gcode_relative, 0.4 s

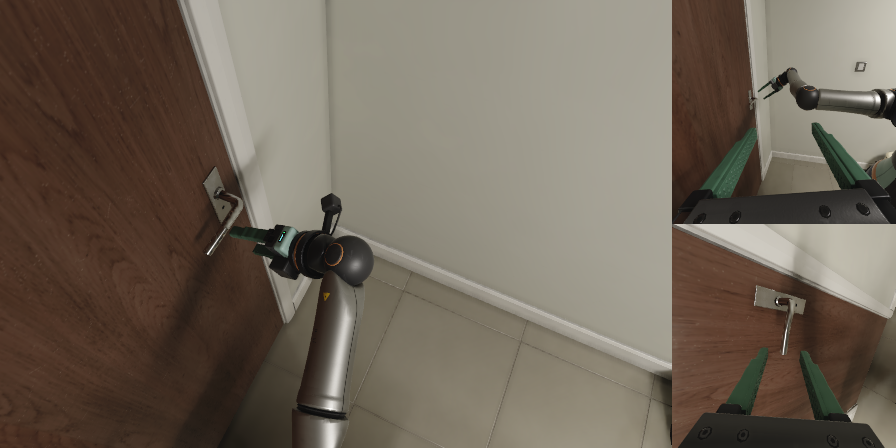R 620 -495 1078, 82 -6 -57, -58 -8 -81, 46. L 387 56 1171, 16 -98 -12, -98 -18 10, 80. Camera 323 -220 1847, 21 -42 -88, -90 -43 -1

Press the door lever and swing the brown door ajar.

T1 G91 G1 X9.6 Y0.5 Z-5.3 A4.8 B-0.2 C0.1 S46.0
